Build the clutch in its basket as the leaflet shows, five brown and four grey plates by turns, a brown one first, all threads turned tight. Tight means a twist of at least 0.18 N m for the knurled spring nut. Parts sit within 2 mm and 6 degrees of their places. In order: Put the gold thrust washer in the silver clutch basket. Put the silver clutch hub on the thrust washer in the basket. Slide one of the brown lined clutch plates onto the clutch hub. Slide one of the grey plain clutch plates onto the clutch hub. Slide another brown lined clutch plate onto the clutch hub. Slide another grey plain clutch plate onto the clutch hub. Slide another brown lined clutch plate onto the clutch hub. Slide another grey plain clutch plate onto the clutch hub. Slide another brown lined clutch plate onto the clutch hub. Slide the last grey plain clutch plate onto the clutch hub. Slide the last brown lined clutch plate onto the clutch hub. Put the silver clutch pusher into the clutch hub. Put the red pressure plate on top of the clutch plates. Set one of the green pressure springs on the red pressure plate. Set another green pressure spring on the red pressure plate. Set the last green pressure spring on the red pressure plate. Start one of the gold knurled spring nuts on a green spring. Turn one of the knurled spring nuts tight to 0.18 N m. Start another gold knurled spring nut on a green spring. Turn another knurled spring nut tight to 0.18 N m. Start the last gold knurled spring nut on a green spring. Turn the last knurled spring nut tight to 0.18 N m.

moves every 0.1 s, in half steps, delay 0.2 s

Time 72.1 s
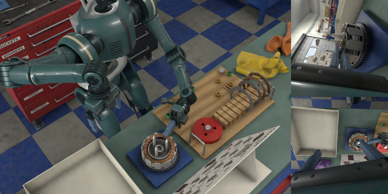C547 R454711421501600499559500581110e382671439 L505769440450515415508599512006e523766561

hold
hold
hold
hold
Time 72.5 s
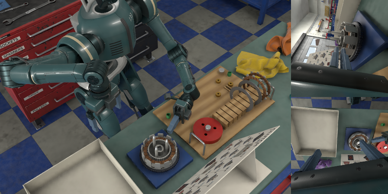C547 R454710421501600499559500581110e382671439 L508769445450515415508599513007e525767565

L518484512504500493513
L538472525510500485500
L558472536516500477500
L567482542521500471500
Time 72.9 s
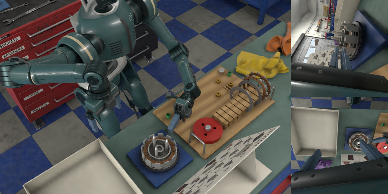C547 R454710421501600499559500581110e382671439 L512766447451521415513598516018e530764567

L570486545523500469500
L571486547523500469500
L573486546523498469500
L573486546523498469500
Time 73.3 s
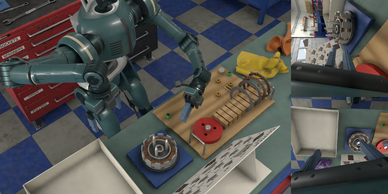C547 R454710421501600499559500581110e382671439 L527762457459544420534589531020e542753573

L572486544523500469500
L570486545523500469500
L570486545523500469500
L570486545523500469500e527446515
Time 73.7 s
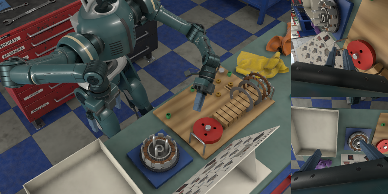C547 R454710421501600499559500581110e382671439 L542759466472565429552572545020e550742577

L572486544521500469500
L573486546522500467500
L573488546522500467500
L570486545523500469500
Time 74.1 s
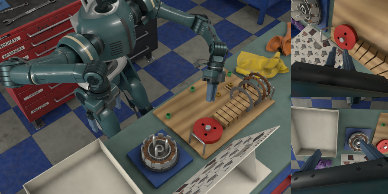C547 R454710421501600499559500581110e382671439 L558756477489580441567550555020e555731580

L571486547523500469500
L573486546523498469500
L573488546523498469500
L570490543521500469500
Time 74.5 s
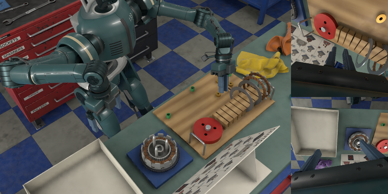C547 R454710421501600499559500581110e382671439 L573753487509589455575524562020e558724582

L558504536518500474500e505478509
L543516528514500482500
L523516515508500490500
hold
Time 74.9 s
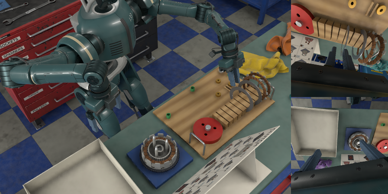C547 R454710421501600499559500581110e382670439 L586753495525591467577501563020e559719584

hold
hold
L505516495
L510532491
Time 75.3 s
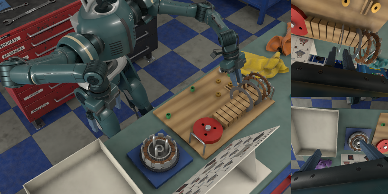C547 R454710421501600499559500581110e382671439 L587754495527591468577499563020e559719584

L511540489
L509534487
L506520492
hold
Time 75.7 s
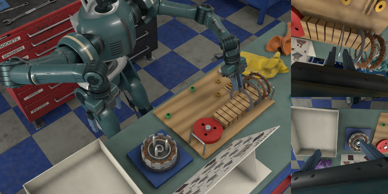C547 R454710421501600499559500581110e382671439 L589761493527591468577499563020e558722582

hold
L500500500500500500480
L500500500
hold
hold
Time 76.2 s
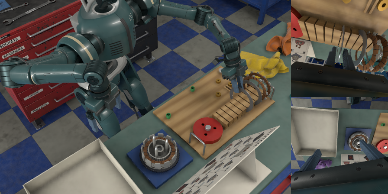C547 R454710421501600499559500581110e382671439 L589762493527591468577499563011e558723582

hold
hold
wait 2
L488472516
L475442532
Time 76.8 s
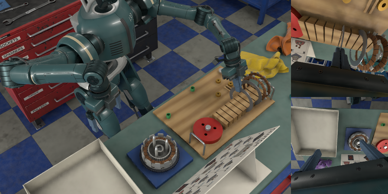C547 R454710421501600499559500581110e382671439 L589762493527591468577499563001e558723582

L465418541
L460414542498500501500
L449418524494500508500e505468526
L440430500488500518500e504472505
